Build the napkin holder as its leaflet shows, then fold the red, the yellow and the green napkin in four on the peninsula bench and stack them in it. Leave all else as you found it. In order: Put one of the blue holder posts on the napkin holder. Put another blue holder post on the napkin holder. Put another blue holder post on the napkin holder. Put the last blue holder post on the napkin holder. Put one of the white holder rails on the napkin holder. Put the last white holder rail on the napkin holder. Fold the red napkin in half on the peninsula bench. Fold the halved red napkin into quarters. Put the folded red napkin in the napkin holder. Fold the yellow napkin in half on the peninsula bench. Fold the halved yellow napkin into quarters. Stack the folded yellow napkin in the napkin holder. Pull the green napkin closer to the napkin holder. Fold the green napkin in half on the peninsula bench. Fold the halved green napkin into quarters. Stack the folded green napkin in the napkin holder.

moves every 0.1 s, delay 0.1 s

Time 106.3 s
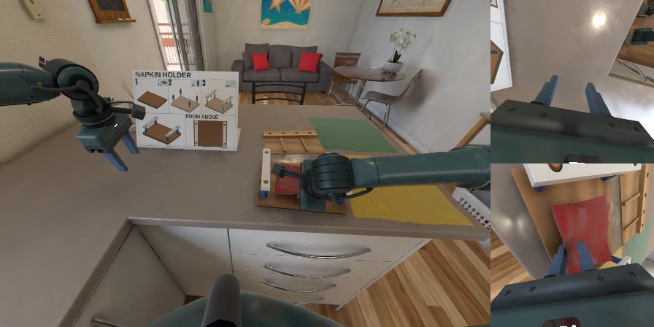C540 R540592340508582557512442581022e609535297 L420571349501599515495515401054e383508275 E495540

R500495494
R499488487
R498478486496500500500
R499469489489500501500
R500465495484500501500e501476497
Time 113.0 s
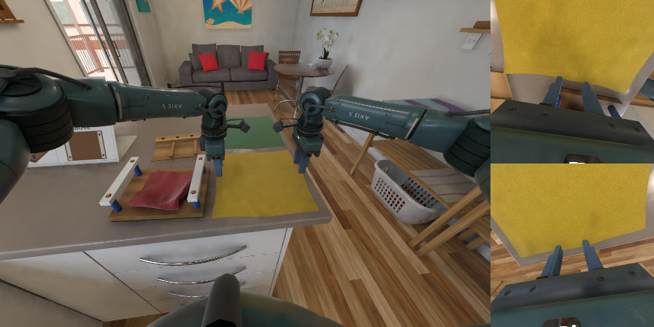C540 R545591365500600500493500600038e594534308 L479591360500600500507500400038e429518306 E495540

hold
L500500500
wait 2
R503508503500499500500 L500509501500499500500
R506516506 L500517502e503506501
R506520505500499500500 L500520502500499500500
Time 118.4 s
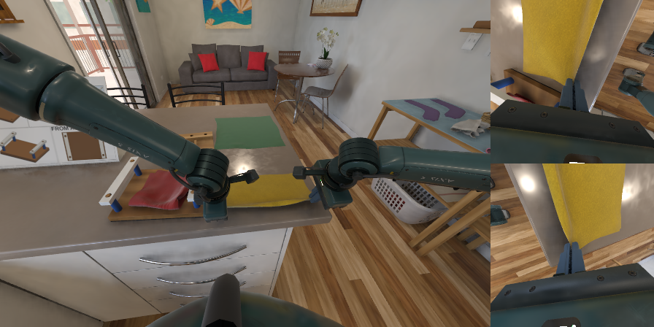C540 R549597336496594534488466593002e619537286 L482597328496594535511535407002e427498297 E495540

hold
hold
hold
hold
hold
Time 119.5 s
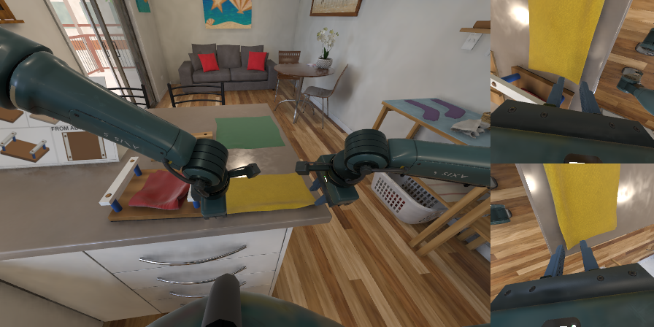C539 R547590334495594533480467592030e618534286 L482586326496594535511535407032e423491292 E495540

R474498504495467494540 L476459511497500500500
R472499505495466493540 L461475511495500499500
R472500505495466493500 L450490510494500499500
R472500505495466493500 L445500508493500500500e457512484
R473500505494465494500 L444502507493500500500e461513482
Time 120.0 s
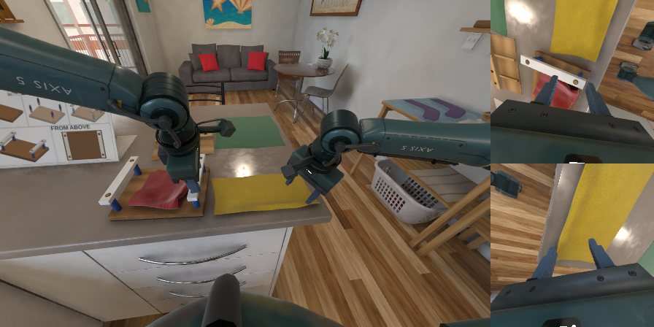C540 R534588335491598519428480566070e607530299 L464570331497596528512528405054e402491281 E495540

R473500505494465493500 L445502507493500500500e462519482
R474501505495466493500 L446502507493500499500e463527484
R474500506495466494500 L456501506494500500500e473522488
R475500505495467494500 L470501504496500500500e485512492
R481500504496473495500 L486500502
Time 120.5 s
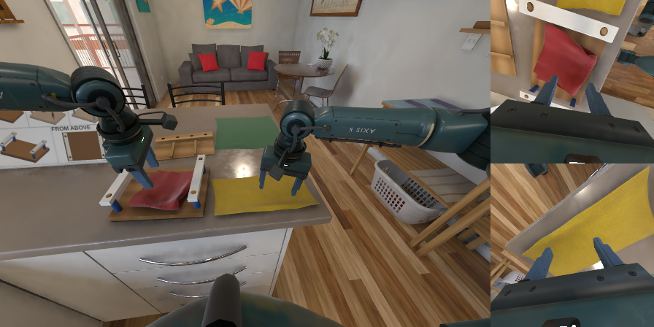C540 R520589339496600504401495512078e590530310 L438572334498599516512516402054e386502274 E495540

R487500503498481497500
R493500501499490498500
hold
R500500500500500500500
hold
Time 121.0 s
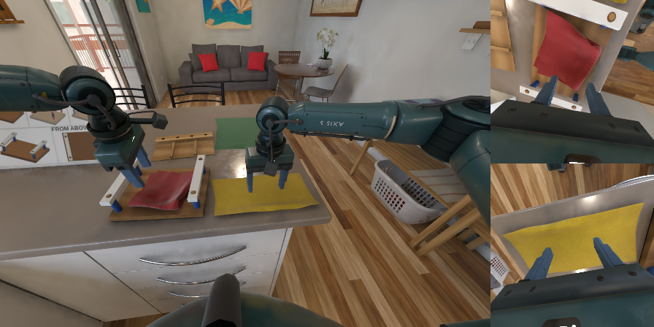C540 R514589339500600500401500488078e584530313 L436572335498599515512515402054e385502273 E495540

hold
hold
R499506507500501500500
R498512514
R498516517500501500500
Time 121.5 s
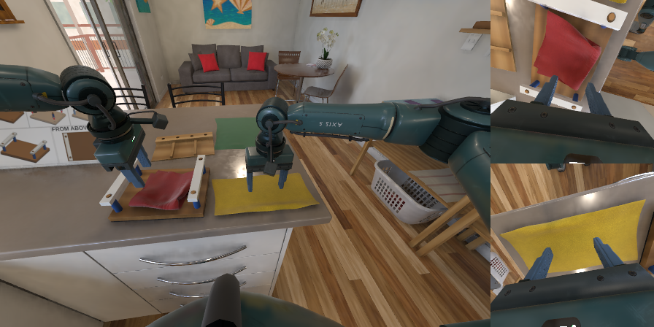C540 R514591342500600500401500489078e583531313 L436572335498599515512515402054e385502274 E495540

R498517515
R498519509500501500500
R499518503
R500516500
R500513500
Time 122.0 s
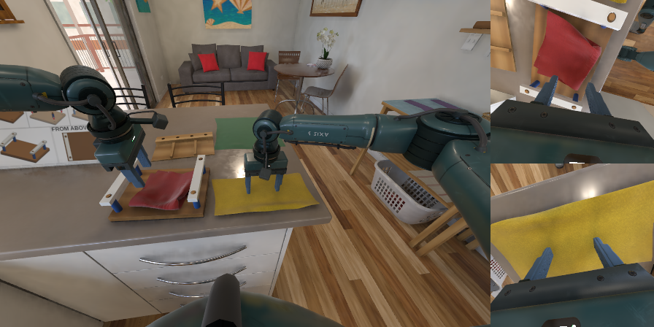C540 R514600346500600500401500490078e580536314 L436572335498599515512515402054e385502274 E495540

R500508500
hold
hold
R500504500500500500490
R500504500500500500490
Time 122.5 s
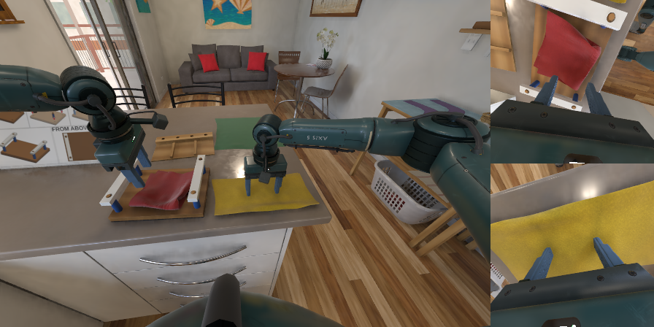C539 R514601347500600500400500490075e580536315 L436572335498599515512515402054e385502274 E495540

R500504500500500500490
R501505499499500500490
R501504499499500500490
R501504499499500500490
R500504499500500500490
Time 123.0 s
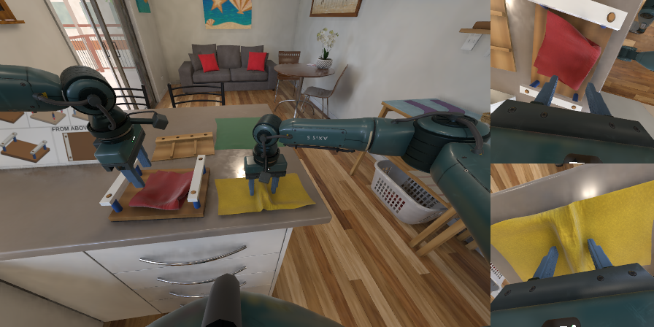C540 R514601347500600500401500490049e580536315 L436572335498599515512515402054e385502274 E495540

R500505500500500500490
R500504500499500500490
R501504499499500500490
R501504499500500500490
R501505499500500500490
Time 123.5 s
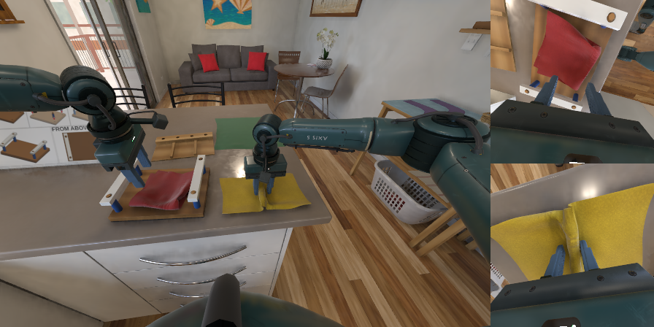C540 R514601347500600501401500490027e580536314 L436572335498599515512515402054e385502274 E495540

R500504499499500500490
R500504499499500500490
R500504499499500500491
R501505500500500500494
R501504500
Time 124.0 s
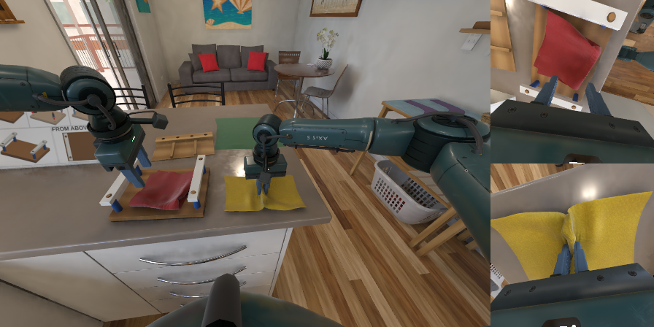C539 R513601347500600501401500490003e580536315 L436572335498599515512515402054e385502274 E495540

hold
hold
R501505499
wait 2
R499493501499506500500
R496480503499512500500
R492466506500516500500
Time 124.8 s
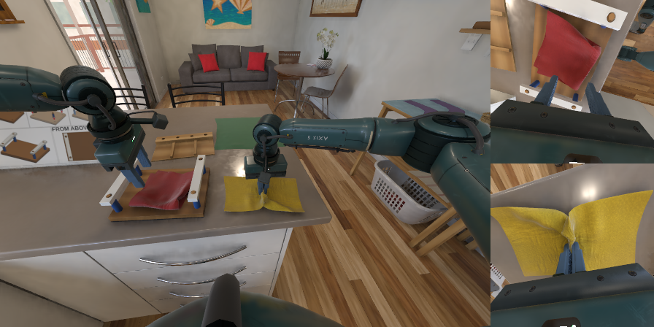C540 R513599347500600500400500496003e580535314 L436572335498599515512515402054e385502273 E495540

R491458506500519499500
R490455507500521499500
R490457508500523500500
R489466508501527501500
R489475508501531501500
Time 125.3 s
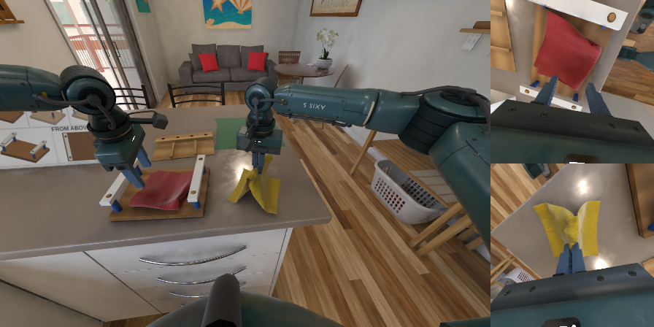C540 R508578350500600500406500533003e574525315 L436572335498599515512515402054e385502274 E495540

R489483508502533501500e489487500
R488488508502534502500e489488500
R488490508502534502500
R488492509502534502500
R489493509503535502500
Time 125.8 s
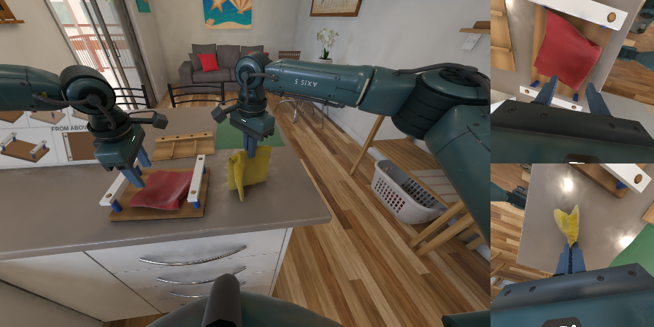C540 R502569355498600504441496581003e567519316 L436571335498599515512515402054e385502274 E495540

R489494507503534502500
R491500502503528502500
R494508496504520501500
R499517484507511501500
R503522472510504502500
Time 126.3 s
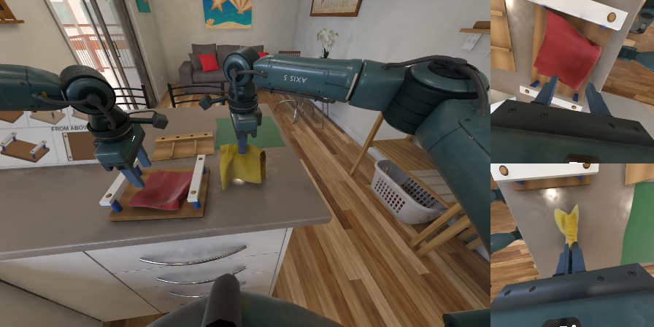C540 R498570356499599511487488598003e566518316 L436571335498599515512515402054e385502273 E495540

R505523464513501503500
R505523462515500502500
R505524462515500502500
R504526462514500502500
R505527464513500502500
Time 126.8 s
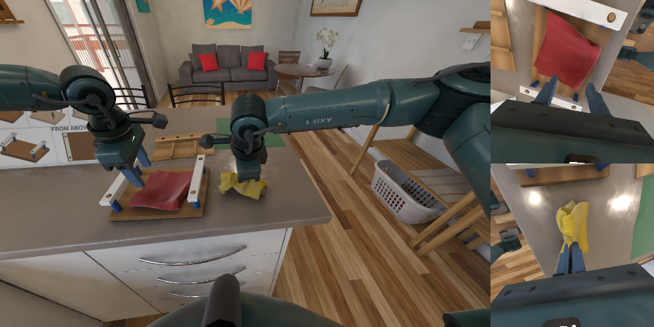C540 R500583337496593536489463592003e576520314 L436571335498599515512515402054e385502274 E495540

R504526466512500502500e493507503
R504524469510500502500e488508504
R503520473509500501500
R503516479506500501500
R502512485503500500500
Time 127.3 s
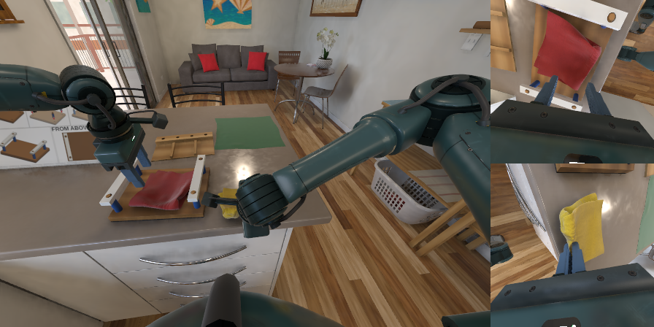C540 R501595321493584554490445583003e571525316 L436572335498599515512515402054e385502274 E495540

R501507492
hold
hold
hold
R500499500500500500519
hold
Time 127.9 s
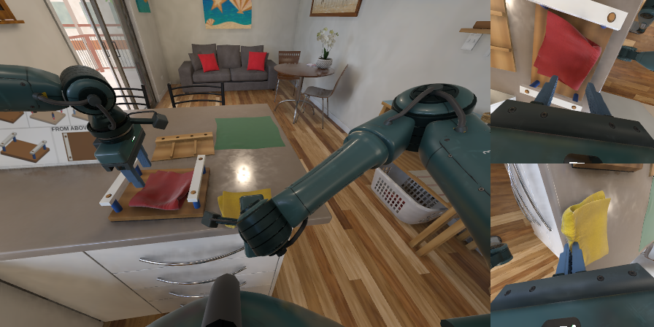C540 R502598318493583556490444582003e569526317 L436572335498599515512515402054e385502274 E495540

hold
hold
hold
hold
R501497495
R502490487
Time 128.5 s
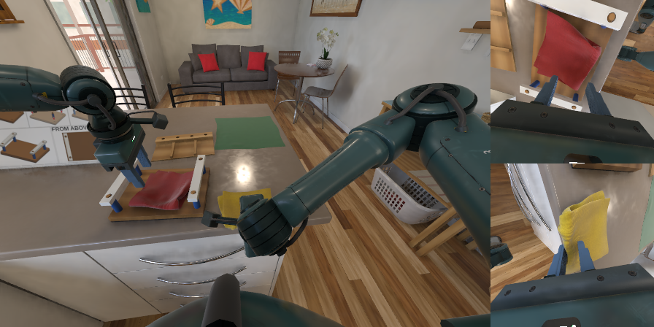C540 R502597317493583556490444582022e569526317 L436572335498599515512515402054e385502273 E495540

R509482486498500500500 L506500499
R521477494495500499500 L517500496502500500500
R533476505491501499500 L531501493504500501500
R538477514489500499500 L543500491506500501500
R539479520488500498532 L549501490507500501500e528484516
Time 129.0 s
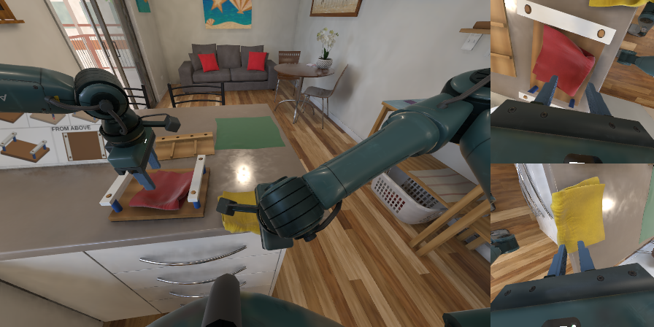C540 R514586316494589546490454588022e587519309 L447572332497598520512520403054e391499277 E495540

R540481523488500498500 L551501489508500501500e533482517
R540484525489500498500 L551501489507500500500e537483518
R540487528492500499500 L551501489507500500500
R539490530494500499500 L551501489507500501500
R539491530494500499500 L551502488507500501500
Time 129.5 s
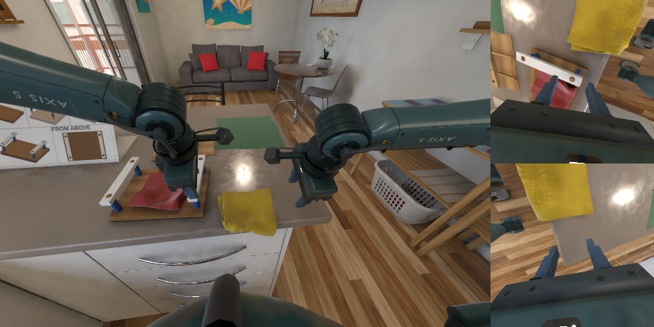C540 R535578330496596529489470595054e610519294 L474572326495594533511534406054e411491287 E495540

R539491530494500498500 L548506487509500500500
R539491531494500498500 L544514485512500501500e556490509
R538491530494500499500e507500491 L538522482515500501500
R538491529495500499500e504498494 L532529480517500502500
R532492524496500499500 L526533480517500502500
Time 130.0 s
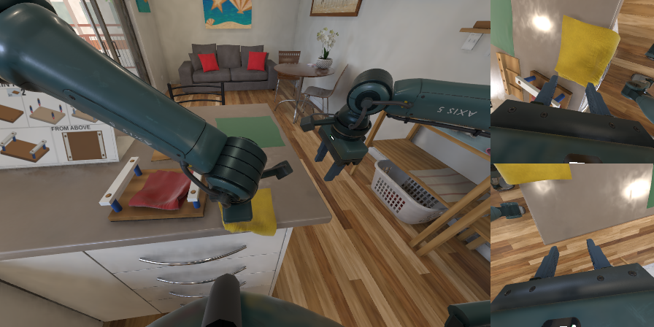C540 R556573345497598518489482598054e615520288 L496581317493584554510555417054e442487292 E495540

R522495517497500499500 L521535482516500501500e563525510
R512498510 L515532487512500500500e541536516
L507525493e515536518
R501500501500500499500 L502516498e501525513
L500507500500500500500e498511506
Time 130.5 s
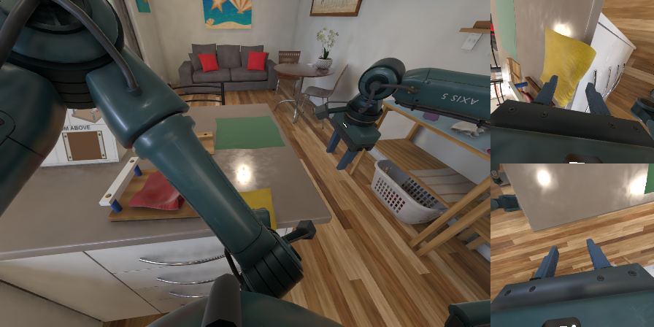C540 R562571350498599515489485598054e615520287 L503596312492573568509568427054e461502298 E495540

hold
hold
hold
hold
L500508503e497513507
L500516507e495524512
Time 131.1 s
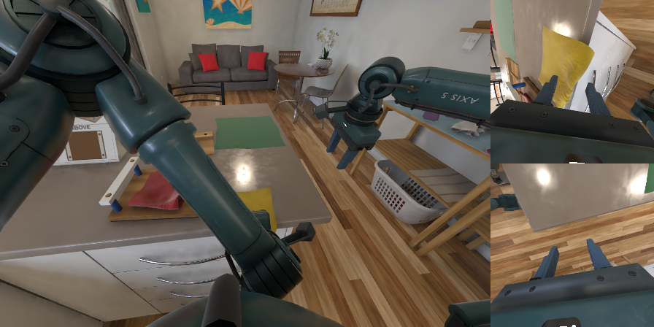C540 R562571350498599515489485598054e615520288 L503597312492573568509568428054e460504300 E495540

L498516515e487527514
L497509520e482520511
L497499519e483509506
L499491514e488497501
L500486506e492490498
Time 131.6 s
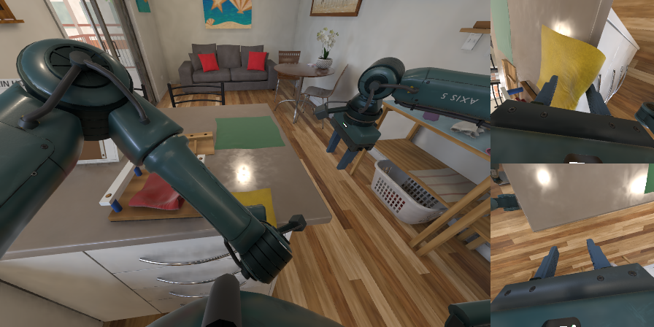C540 R562571350498599515489485598054e615520288 L502600320492573568509568427054e453512304 E495540

L500486501500500500486
L500490497
L500496494500500500478
L501500493
L502502493500500500481
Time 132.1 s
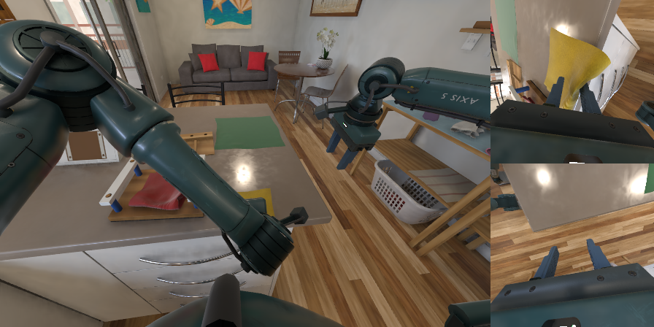C540 R562571350498599515489485598054e615520288 L502596319492573568509568427026e452509303 E495540

L501504494
L501505494500500500491
L501506494500500500494
L501505495
L500502497500500500495
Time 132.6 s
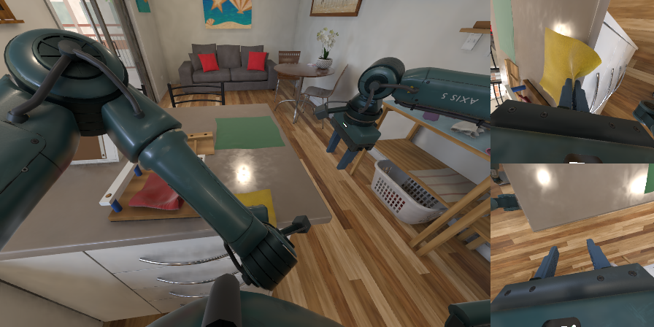C540 R562571350498599515489485598054e615520288 L503598316492573568509568427004e454511304 E495540

hold
L500499500
hold
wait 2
L499491508497500500500
L497480517494500499500
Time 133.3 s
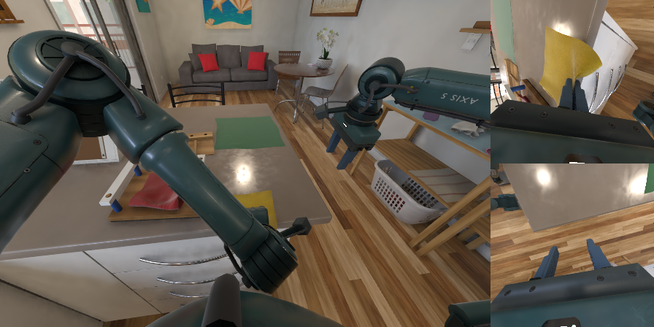C540 R562571350498599515489485598054e615520288 L503598316492573567508568427003e453510303 E495540

L496470527490500499500
L496463534488500498500
L496460537487500498500
L495460536487500498500
L495460536487500499500
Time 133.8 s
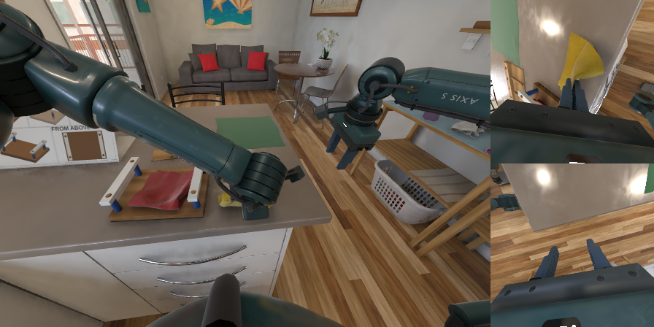C540 R562571350498599515489485598054e615520288 L501580332494586551511552415003e434502301 E495540

L495460536487500499500
L495460536486500499500
L495460536486500498500
L494461537487500498500
L490462537487501499500
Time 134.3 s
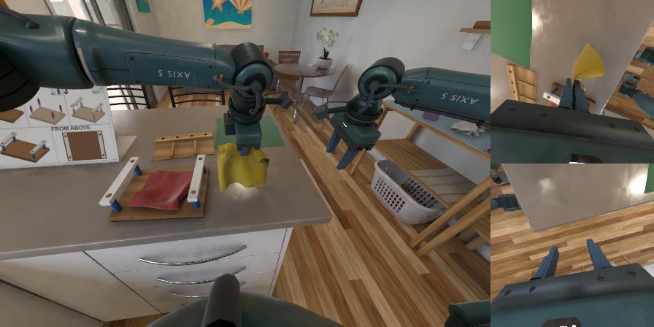C540 R562571350498599515489485598054e615520288 L498559350497596528512528405003e434503301 E495540

L479469533489501499500
L466477528492501499500
L454487522496501500500
L449495517498502500500
L447500514499502500500
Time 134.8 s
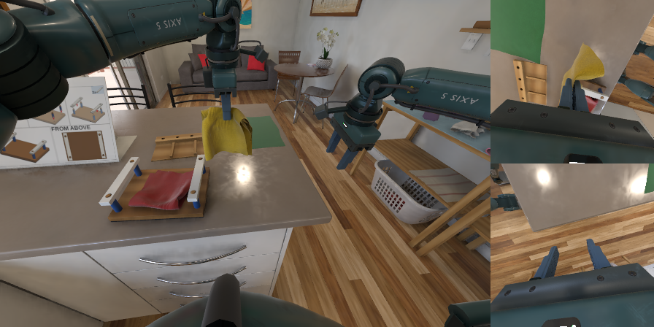C540 R562571350498599515489485598054e615520288 L482546365499599513510513401003e432505302 E495540

L447501513498501500500
L447501513498501501500
L447500513498502501500
L448501512498502500500
L450504511
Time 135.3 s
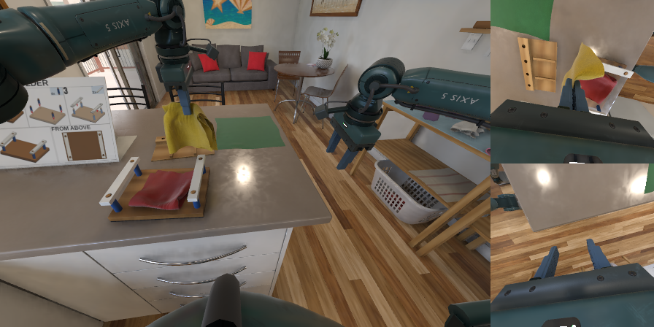C540 R562571350498599515489485598054e615520288 L454546372499599510507510401003e421508301 E495540

L456513506499501500500
L464522500500501501500
L479529490503500501500e463506485
L493530480507500501500
L501526471510500500500
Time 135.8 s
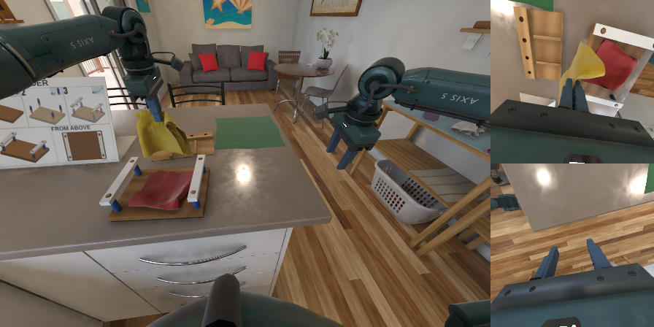C540 R562571350498599515489485598054e615520287 L437556372499599512506513401003e405512295 E495540

L503522467512500500500
L503522464514500501500
L504524462514501501500
L505526463513501500500
L505527465512501500500
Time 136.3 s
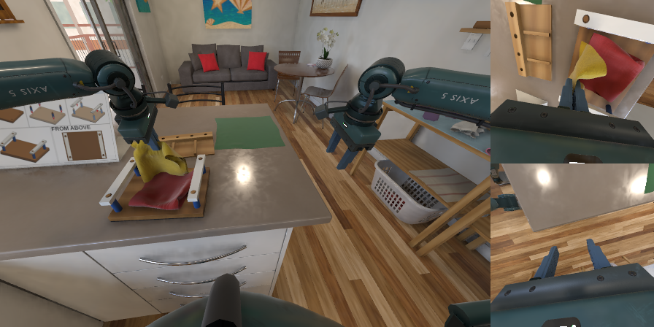C540 R562571350498599515489485598054e615520288 L437569354497593536506536407003e384515280 E495540

L504529467512501500500
L503528468511500500500
L503525470509500500500
L502521474508500501500
L502516480506500501500e494507493
